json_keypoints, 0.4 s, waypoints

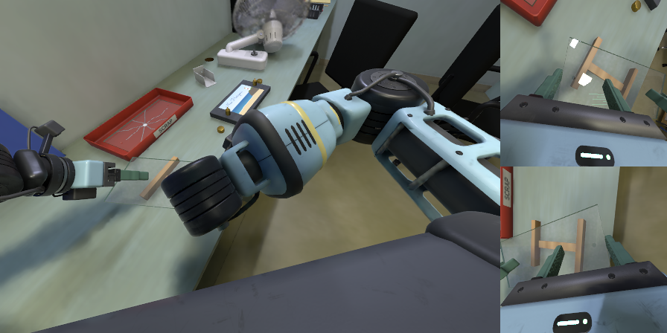R 434 22 838, 56 2 -83, -31 -92 -23, 77. L 498 230 840, 44 -35 -83, -29 -93 24, 76. Base. Camera 219 -15 1186, 58 -12 -81, -21 -98 0
{"right": {"points": [366.5, 20.4, 937.2, 448.6, 67.4, 848.8, 418.9, -22.5, 826.8]}, "left": {"points": [445.3, 272.4, 939.3, 483.7, 185.8, 851.3, 512.0, 275.0, 828.5]}, "base": [0.0, 0.0, 0.000]}

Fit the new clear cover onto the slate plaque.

{"right": {"points": [366.9, 23.5, 945.4, 448.9, 72.8, 858.8, 420.9, -14.9, 834.6]}, "left": {"points": [443.2, 267.7, 945.4, 479.6, 179.1, 859.1, 508.6, 265.4, 834.3]}, "base": [0.1, -0.1, 0.000]}
